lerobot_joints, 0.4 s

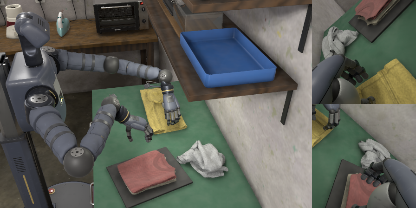R joints 83 69 -84 139 52 -79 72, 438 -229 944, 0 -1 -100, 100 1 0, 52, tips 15 13 125, 21 81 125, 4 81 125, -13 81 121, -28 83 110. L joints 72 11 -72 54 97 -67 -54, 622 -17 850, 0 0 -100, -4 100 0, 37, tips 15 -21 124, 21 -73 125, 4 -73 125, -12 -73 121, -28 -75 109. Torso joints 648. Base. Camera 297 -1311 1856, 16 81 -56, 98 -21 -2
{"right_j1.pos": 82.5, "right_j2.pos": 69.2, "right_j3.pos": -84.1, "right_j4.pos": 138.7, "right_j5.pos": 52.3, "right_j6.pos": -78.8, "right_j7.pos": 72.1, "right_grip.pos": 55, "right_thumb_x.pos": 15.1, "right_thumb_y.pos": 13.2, "right_thumb_z.pos": 124.6, "right_index_x.pos": 21.4, "right_index_y.pos": 80.6, "right_index_z.pos": 125.3, "right_middle_x.pos": 4.0, "right_middle_y.pos": 80.6, "right_middle_z.pos": 125.2, "right_ring_x.pos": -12.9, "right_ring_y.pos": 80.6, "right_ring_z.pos": 121.3, "right_little_x.pos": -27.6, "right_little_y.pos": 83.0, "right_little_z.pos": 109.6, "left_j1.pos": 71.8, "left_j2.pos": 11.4, "left_j3.pos": -72.5, "left_j4.pos": 53.9, "left_j5.pos": 96.8, "left_j6.pos": -66.6, "left_j7.pos": -54.3, "left_grip.pos": 39, "left_thumb_x.pos": 15.2, "left_thumb_y.pos": -20.6, "left_thumb_z.pos": 124.3, "left_index_x.pos": 21.2, "left_index_y.pos": -72.7, "left_index_z.pos": 125.4, "left_middle_x.pos": 4.1, "left_middle_y.pos": -73.1, "left_middle_z.pos": 125.2, "left_ring_x.pos": -12.3, "left_ring_y.pos": -73.3, "left_ring_z.pos": 121.5, "left_little_x.pos": -27.8, "left_little_y.pos": -75.2, "left_little_z.pos": 109.4, "t1.pos": 648.0, "forward.pos": 0.0, "left.pos": 0.0, "turn_left.pos": 0.0}

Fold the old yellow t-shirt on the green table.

{"right_j1.pos": 82.5, "right_j2.pos": 69.1, "right_j3.pos": -84.1, "right_j4.pos": 138.7, "right_j5.pos": 52.2, "right_j6.pos": -78.8, "right_j7.pos": 72.1, "right_grip.pos": 55, "right_thumb_x.pos": 15.2, "right_thumb_y.pos": 13.7, "right_thumb_z.pos": 124.5, "right_index_x.pos": 21.4, "right_index_y.pos": 80.4, "right_index_z.pos": 125.3, "right_middle_x.pos": 3.6, "right_middle_y.pos": 80.7, "right_middle_z.pos": 125.4, "right_ring_x.pos": -12.8, "right_ring_y.pos": 80.7, "right_ring_z.pos": 121.2, "right_little_x.pos": -27.5, "right_little_y.pos": 83.2, "right_little_z.pos": 109.6, "left_j1.pos": 69.7, "left_j2.pos": 9.9, "left_j3.pos": -72.2, "left_j4.pos": 50.6, "left_j5.pos": 96.7, "left_j6.pos": -66.1, "left_j7.pos": -58.6, "left_grip.pos": 39, "left_thumb_x.pos": 15.3, "left_thumb_y.pos": -20.5, "left_thumb_z.pos": 124.3, "left_index_x.pos": 21.2, "left_index_y.pos": -72.8, "left_index_z.pos": 125.3, "left_middle_x.pos": 4.1, "left_middle_y.pos": -72.8, "left_middle_z.pos": 125.1, "left_ring_x.pos": -12.3, "left_ring_y.pos": -72.8, "left_ring_z.pos": 121.4, "left_little_x.pos": -27.8, "left_little_y.pos": -75.4, "left_little_z.pos": 109.4, "t1.pos": 648.0, "forward.pos": -0.1, "left.pos": 0.0, "turn_left.pos": 0.0}
